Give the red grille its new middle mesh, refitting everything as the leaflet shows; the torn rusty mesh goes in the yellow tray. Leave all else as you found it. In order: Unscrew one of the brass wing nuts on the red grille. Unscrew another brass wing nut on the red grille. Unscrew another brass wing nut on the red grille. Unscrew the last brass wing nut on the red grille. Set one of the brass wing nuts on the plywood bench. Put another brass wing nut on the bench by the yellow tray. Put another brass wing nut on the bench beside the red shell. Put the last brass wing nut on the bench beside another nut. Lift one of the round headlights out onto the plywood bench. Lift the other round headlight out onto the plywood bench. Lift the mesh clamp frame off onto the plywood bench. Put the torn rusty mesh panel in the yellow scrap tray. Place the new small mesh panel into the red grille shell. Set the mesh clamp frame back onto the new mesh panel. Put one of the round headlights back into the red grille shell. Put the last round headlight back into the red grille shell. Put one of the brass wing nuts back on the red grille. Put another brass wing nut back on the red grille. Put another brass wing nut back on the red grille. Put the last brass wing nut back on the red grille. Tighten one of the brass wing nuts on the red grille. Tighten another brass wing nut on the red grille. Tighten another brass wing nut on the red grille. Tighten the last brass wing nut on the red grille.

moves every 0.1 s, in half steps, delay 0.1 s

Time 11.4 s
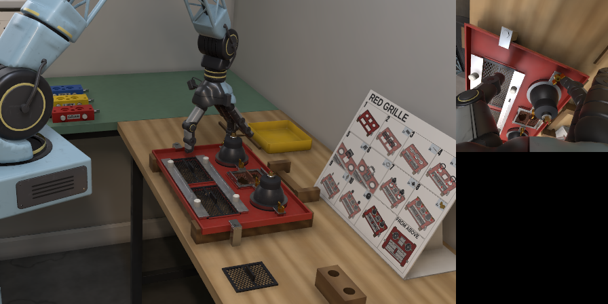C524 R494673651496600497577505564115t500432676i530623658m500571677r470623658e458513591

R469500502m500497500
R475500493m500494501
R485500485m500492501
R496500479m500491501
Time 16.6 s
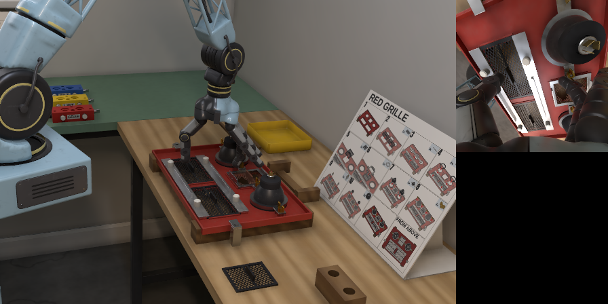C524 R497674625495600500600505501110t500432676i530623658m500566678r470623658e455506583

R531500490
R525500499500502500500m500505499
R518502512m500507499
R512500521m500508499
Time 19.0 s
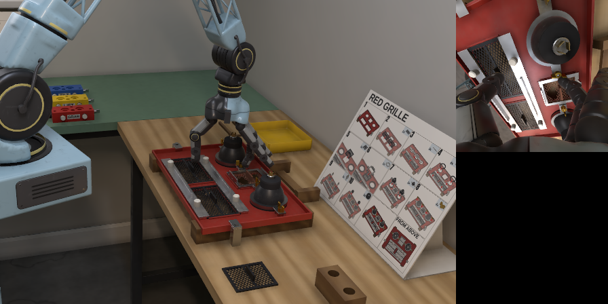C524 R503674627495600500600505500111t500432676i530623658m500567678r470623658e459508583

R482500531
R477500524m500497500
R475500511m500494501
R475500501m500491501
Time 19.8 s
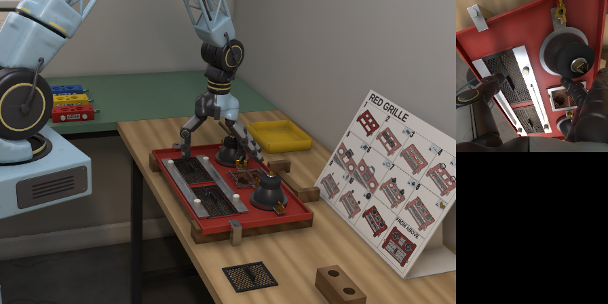C524 R497674631495600500600505502112t500432676i530623658m500567678r470623658e455508585

R511500465
R518502471m500499500
R522502482m500503500
R522500490m500506500
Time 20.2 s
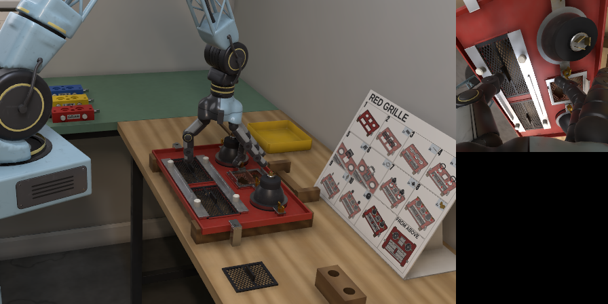C524 R500674624495600500600505501102t500432676i530623658m500557678r470623658e456507582

R520500502m500508500
R516500513m500509500
R507500524m500510500
R500500529m500509499
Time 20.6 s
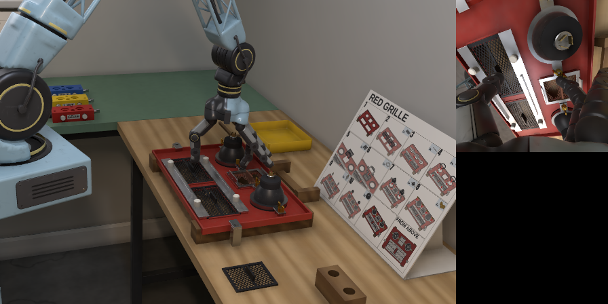C524 R503674625495600500600505500106t500432676i530623658m500561679r470623658e459508582

R491500533m500508499
R485502534m500503499
R478500526m500499500
R474500517m500495501
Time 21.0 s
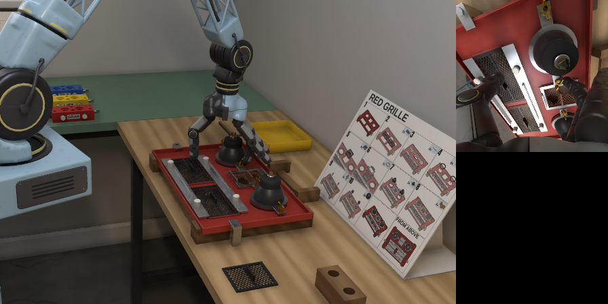C524 R502674631495600500600505500117t500433676i530623658m500573677r470623658e457509585

R475500505m500493501
R478500496m500491501
R485500485m500490501
R491500476m500489501
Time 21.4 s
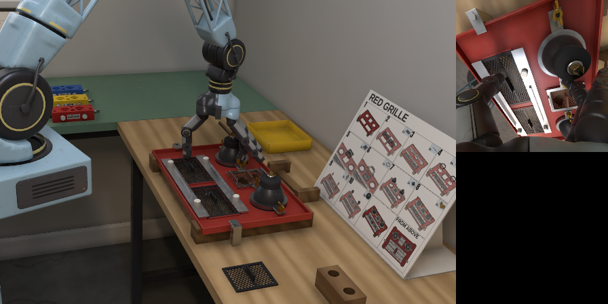C524 R498674632495600500600505501116t500432676i530623658m500572677r470623658e455508586

R498500467m500490501
R507500463
R516500469
R521502476
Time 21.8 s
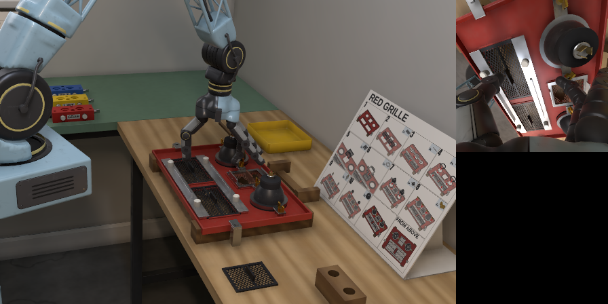C524 R498673626495600500600505502103t500432676i530623658m500558678r470623658e455507583

R521502486m500505500
R521500496m500507500
R516500509m500508500
R513500519m500509500
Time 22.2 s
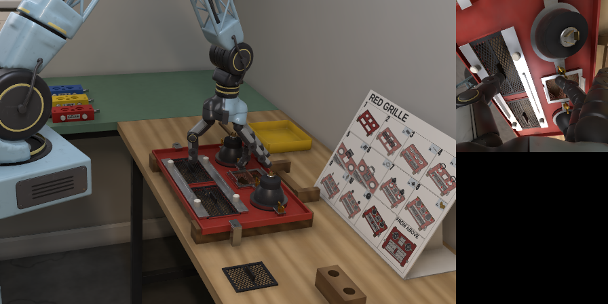C524 R503674624495600500600505501104t500432676i530623658m500559679r470623658e458507582

R503500527m500509500
R496500532m500509499
R487500534m500505499
R482502531
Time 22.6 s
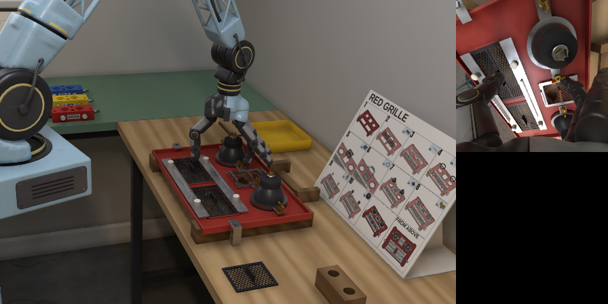C524 R503673629495600500600505499115t500432676i530623658m500571678r470623658e458508584

R478500520m500496501
R476500509m500494501
R476500499m500492501
R480500488m500490501
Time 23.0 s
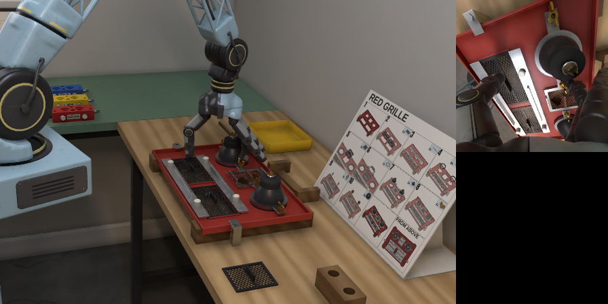C524 R499674633495600500600505500118t500433676i530623658m500574677r470623658e456508587

R488500479m500489501
R496500471m500489501
R505500464m500491501
R513500466
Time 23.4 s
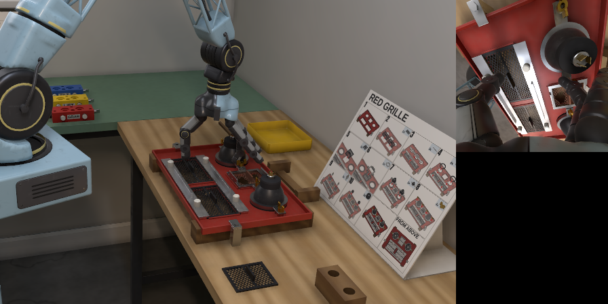C524 R497673629495600500600505502107t500432676i530623658m500563678r470623658e455507585

R518502473
R522502480m500504500
R522500492m500506500
R520500504m500508500
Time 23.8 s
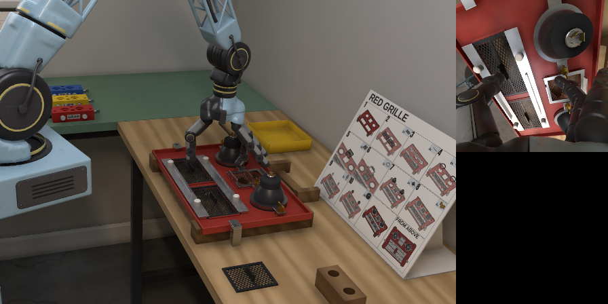C524 R501673624495600500600505501103t500432676i530623658m500558679r470623658e457507582

R511500515m500506500
R506500524
R498500528
R492500531
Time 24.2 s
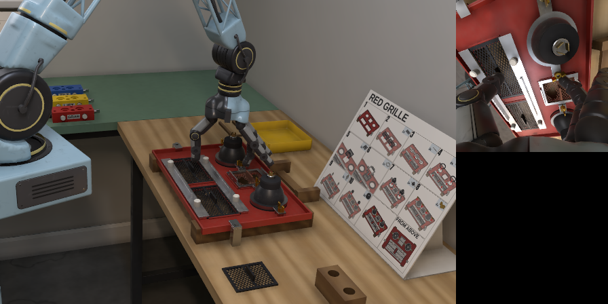C524 R504673627495600500600505500112t500432676i530623658m500567678r470623658e458508583

R491500527m500497500
R492500519m500496500e503504505
R496500509m500496500
Rm500498500
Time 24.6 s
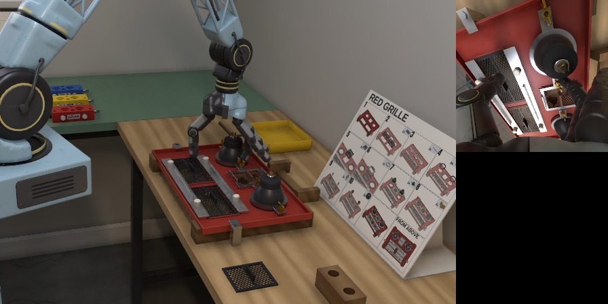C524 R502673632495600500600505501110t500433676i530623658m500566678r470623658e457509586

Rm500499500
Rm500501500
hold
R500494500
R500486500
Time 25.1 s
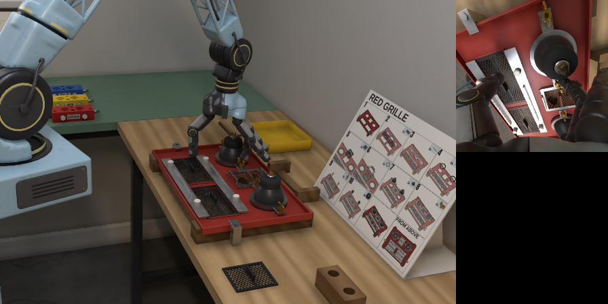C524 R502673633495600500600505501110t500432676i530623658m500565678r470623658e458509586

R500470500
R500454498
R502444488
R505446476500496500500
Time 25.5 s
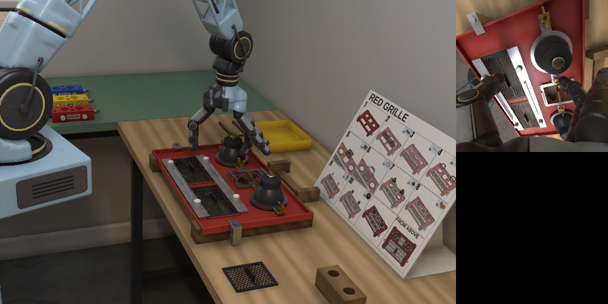C524 R502667633495600500600505501110t500432676i530623658m500566678r470623658e455506583

R507466465500484500500
R509490455500474502500
R513506444498468502500
R515508436498466500500
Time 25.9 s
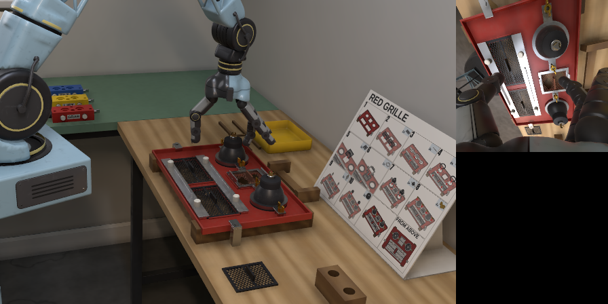C524 R503660625495600500599505511110t500432676i530623658m500566678r470623658e452501575

R512508431500468500500
R514508429500468500500
R514510431500468500500
R514510431500468500500
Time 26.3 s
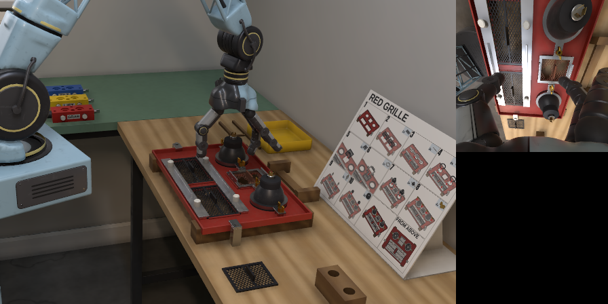C524 R507662611495600498593505536110t500432676i530623658m500566678r470623658e455500568

R514510431498468502500
R515508434498470500500
R511508447500476500500
R506504460500482500500
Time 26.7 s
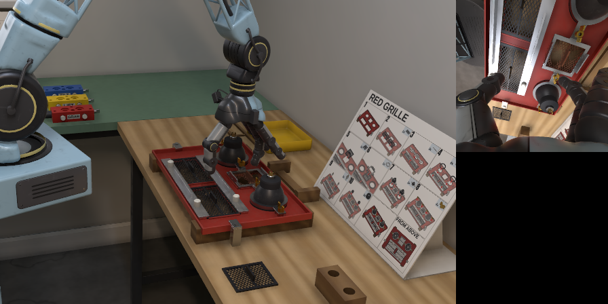C524 R511664596496600497581505558110t500432676i530623658m500566678r470623658e459499560

R504502478
hold
hold
hold
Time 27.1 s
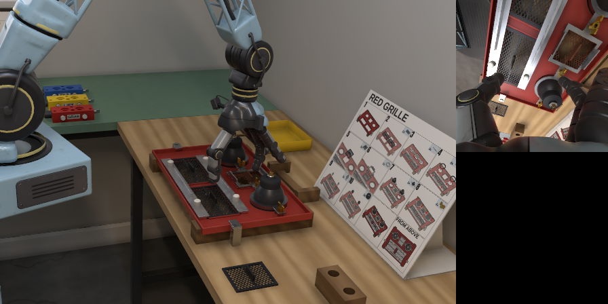C524 R512664591496600497576505564110t500432676i530623658m500566678r470623658e460499556

R495516495
R492532490500498500500
R493538493
R496532497
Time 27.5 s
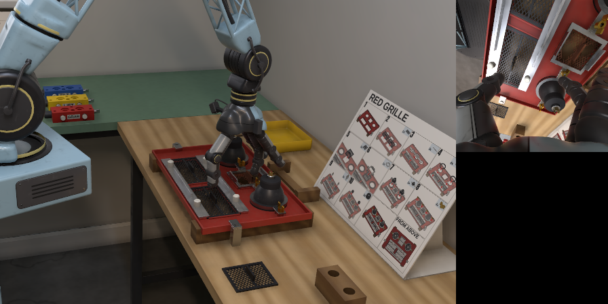C524 R511668589496600497576505565110t500432676i530623658m500566678r470623658e462500557

R500526500
R500520500
R500510500
hold
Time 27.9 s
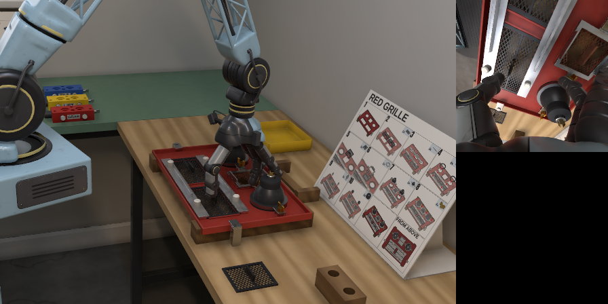C524 R511674589496600497576505565110t500432676i530623658m500566678r470623658e466503559

R500500500
hold
R502500498
R515500495
R528500491
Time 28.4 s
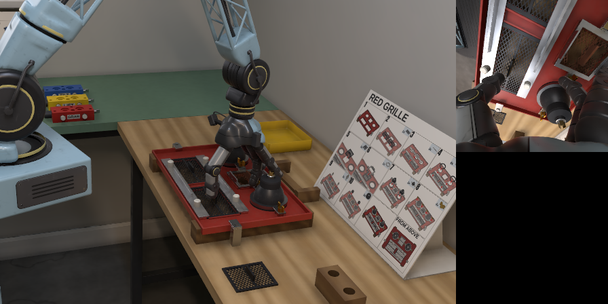C524 R511674589496600497576505565110t500432676i530623658m500566678r470623658e466504560

R532500494
R533500498
R527502507m500507500
R515500515m500508500
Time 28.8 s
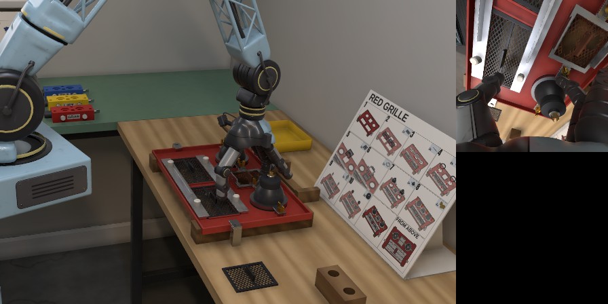C524 R517674588496600497576505565105t500432676i530623658m500561679r470623658e469505558

R504500521m500508499
R495500524m500507499
R485500522m500506499
R476500520m500505499
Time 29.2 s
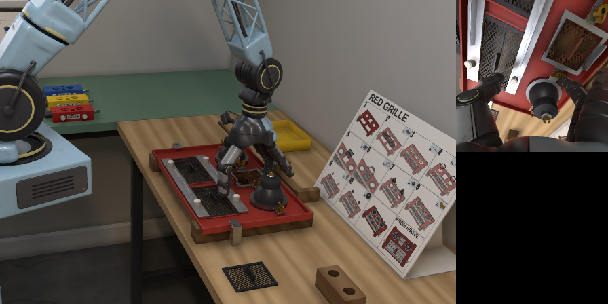C524 R518674592496600497576505564111t500432676i530623658m500567678r470623658e469506560

R469500514m500502499
R466500507
R469500500m500495500
R475500491m500493501
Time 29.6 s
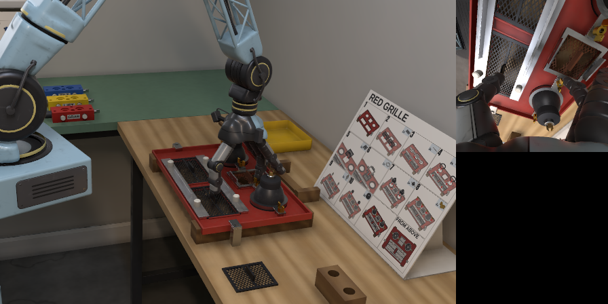C524 R512674595497600497576505565118t500433676i530623658m500574677r470623658e467505563

R487500483m500491501
R498500477500500502500m500491502
R509500475m500490502
R517500477m500490502
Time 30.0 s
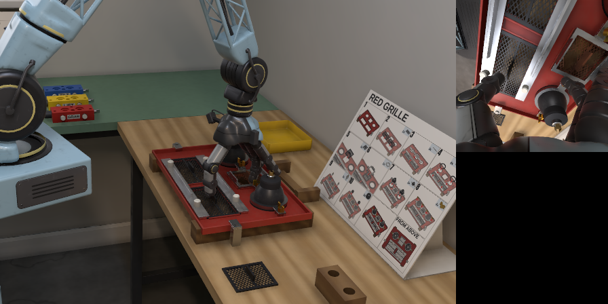C524 R510674592496600497576505565114t500432676i530623658m500570677r470623658e465504561

R529500477m500492501
R534500484
R532500494m500501500
R528500502m500505500
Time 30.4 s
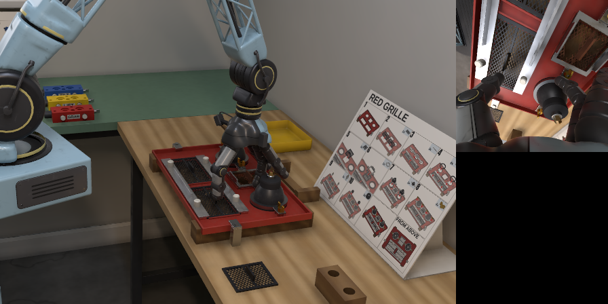C524 R515674588496600497575505565102t500432676i530623658m500557679r470623658e468504558

R520500510m500507500
R511500518m500509499
R500500522m500509499
R489500524m500510499
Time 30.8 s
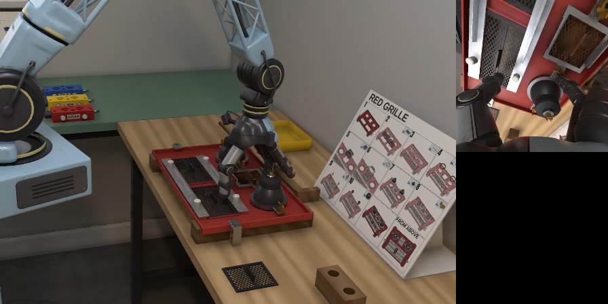C524 R518674591496600497576505565105t500432676i530623658m500560679r470623658e469506559

R477500522m500509499
R469502520
R467502512
R469500502m500497500
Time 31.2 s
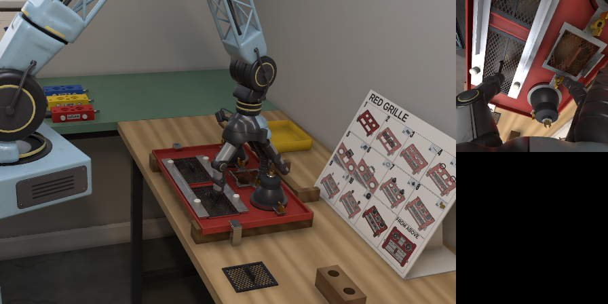C524 R514674595496600497577505564117t500432676i530623658m500573677r470623658e468505562

R473500493m500495501
R480500486m500492501
R494500480m500491501
R504500478m500490501
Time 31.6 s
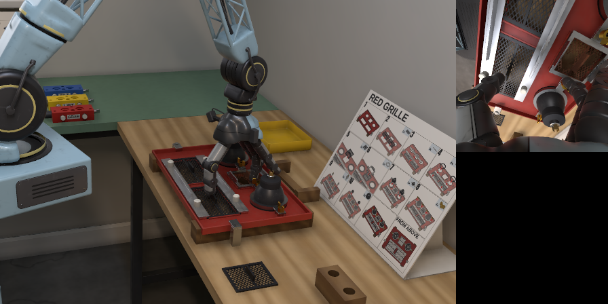C524 R509674593496600497576505565117t500433676i530623658m500573677r470623658e465504562

R515500476m500490501
R525500476m500491501
R533500480
R533502488
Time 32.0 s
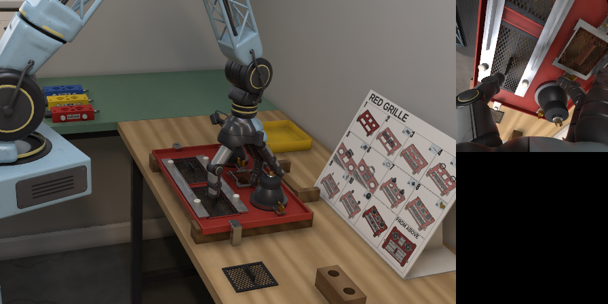C524 R513674589496600497575505566104t500432676i530623658m500560678r470623658e466504559

R531502500m500503501
R525500507m500506500e512510500
R515500515m500508500e507506504
R504500521m500509499e502504511
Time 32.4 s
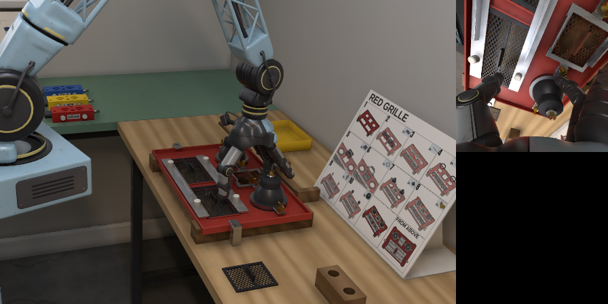C524 R518674589496600497576505565103t500432676i530623658m500558679r470623658e469506558

R491500525m500509499e497500514
R481500523m500509499
R474500519m500507499
R468502516
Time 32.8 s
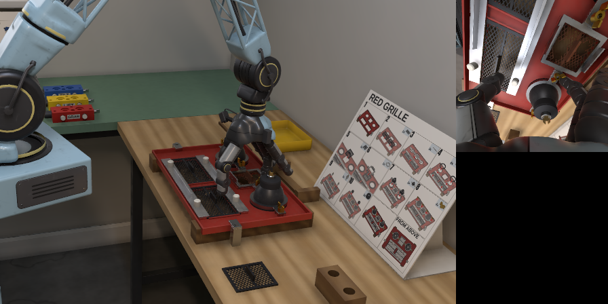C524 R516674593496600497577505564114t500432676i530623658m500570678r470623658e469506560

R466500507m500498501
R470500496m500495501
R480500488m500493501
R489500484m500491501
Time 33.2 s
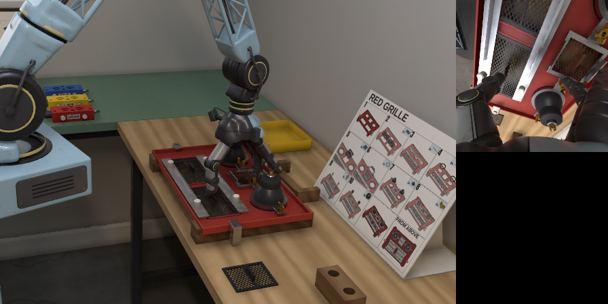C524 R510674594496600497576505565118t500433676i530623658m500574677r470623658e466504562

R500500478m500490501
R509500475m500489502
R521500478m500490501
R531500478m500493501
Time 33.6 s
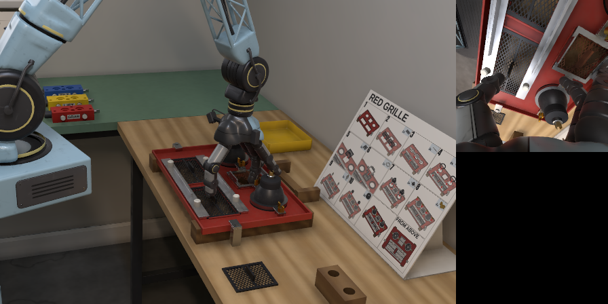C524 R511674590496600497575505566109t500432676i530623658m500565678r470623658e466503560

R533500486
R531500496m500502500
R527500505m500505500
R520500512m500507500
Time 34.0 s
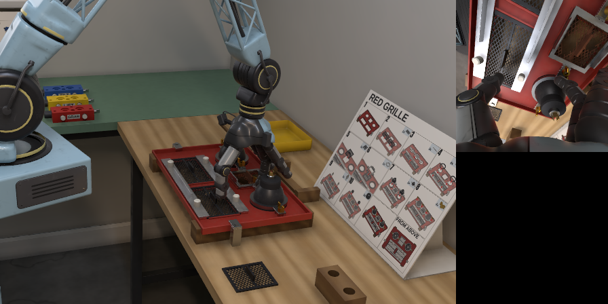C524 R517673588496600497576505565102t500432676i530623658m500557679r470623658e469505558

R508500520m500508500
R495502524m500509499
R485500524m500509499
R475500522m500508499
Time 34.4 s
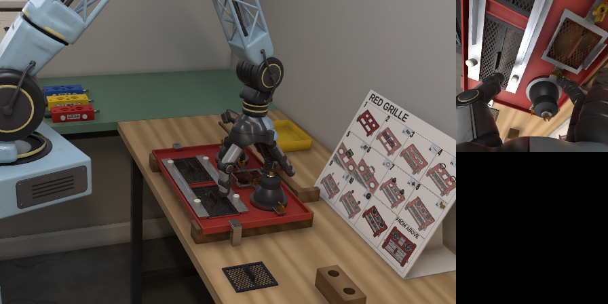C524 R518673592496600497577505564108t500432676i530623658m500563679r470623658e469506560

R468502518m500505499
R465502509
R470500498m500497500
R475500491m500494501
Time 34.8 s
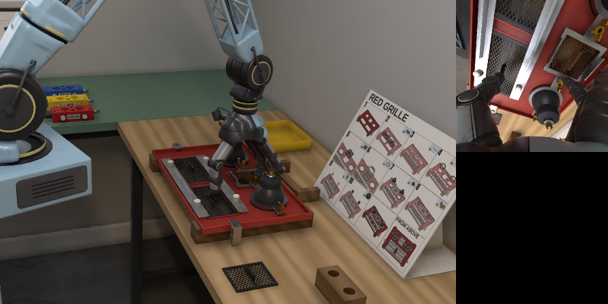C524 R512673595496600497576505564118t500433676i530623658m500574677r470623658e467505562

R485500485m500491501
R496500481m500490501
R507500477m500489501
R517500477m500490501
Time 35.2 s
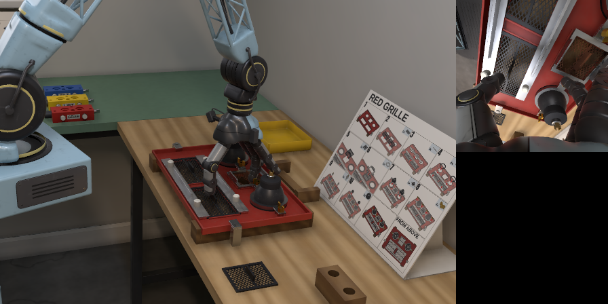C524 R510673592496600497576505565114t500432676i530623658m500570677r470623658e465503561

R527500477m500492501
R532500484
R532500492m500500501
R530500502m500504501
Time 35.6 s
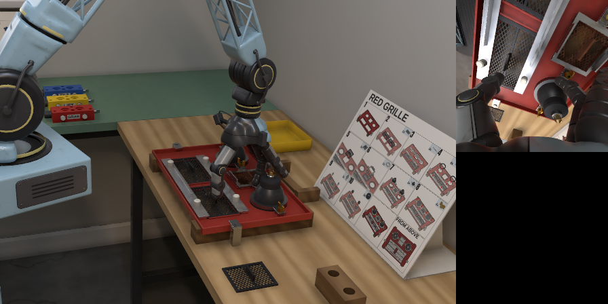C524 R515673588496600497576505565103t500432676i530623658m500559678r470623658e467504558

R520500510m500505500
R511500516m500505500
R498500520
R489500522
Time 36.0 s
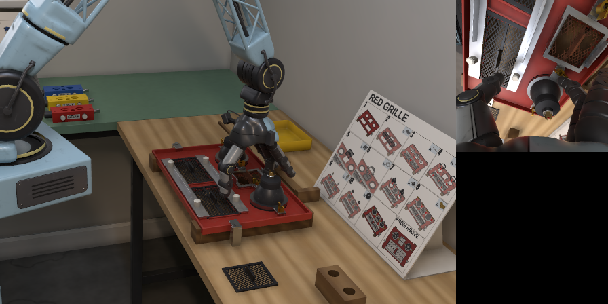C524 R518673591496600497576505565109t500432676i530623658m500564679r470623658e470506559

R487498524
R487500524m500499500
R491500516
hold
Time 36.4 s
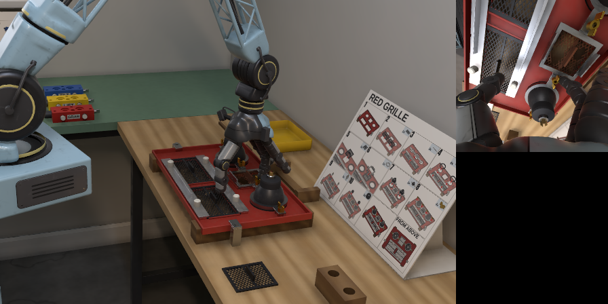C524 R516673596496600497576505565110t500433676i530623658m500566679r470623658e468506562

hold
hold
R500494500
R500486498
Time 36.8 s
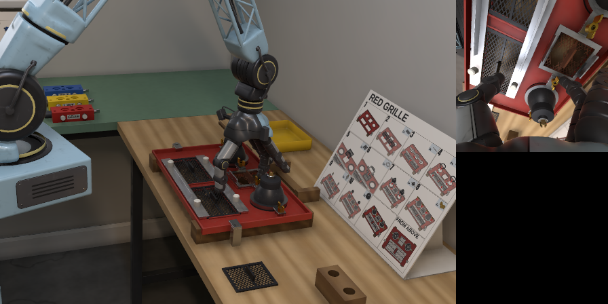C524 R516673596496600497576505565110t500433676i530623658m500566678r470623658e468506562

R501470496
R500454492500502500500
R502448482500514500500
R504448470500526500500
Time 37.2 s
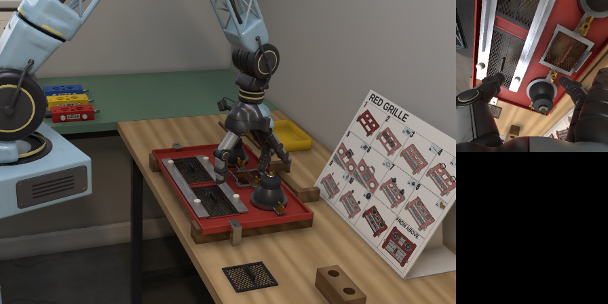C524 R516665595496600497577505563110t500432676i530623658m500566678r470623658e464502560

R505452462500532500500
R505456456500534500500
R505470456500532502500
R506486458500532502500
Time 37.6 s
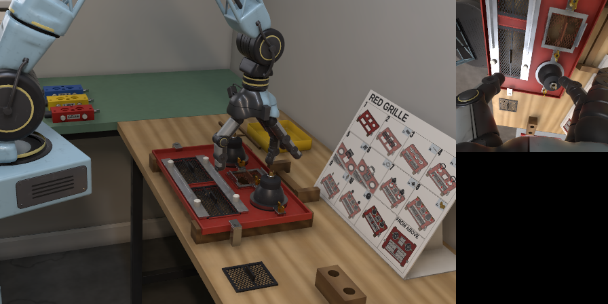C524 R517655586496600498590505543110t500432676i530623658m500566678r470623658e456496554

R506496460500534500500
R504502460500534500500
R505520456500532500500
R507538456500530500500
